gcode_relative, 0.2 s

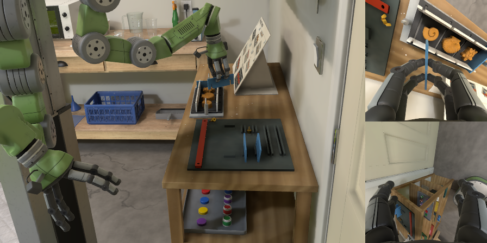R 335 -312 129, 56 22 -80, -73 -32 -60, 126, tips 18 -74 147, 18 74 147, -18 74 147, -18 -74 147. L 355 553 136, 11 12 -99, -67 74 2, 0, tips 18 8 146, 18 -7 147, -18 -7 146, -18 8 146. Base. Camera 826 -863 640, -38 82 -42, 92 39 -6

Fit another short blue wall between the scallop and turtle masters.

T2 G91 G1 X-32.3 Y32.9 Z-2.7 A-0.6 B1.7 C-11.7 S0.5
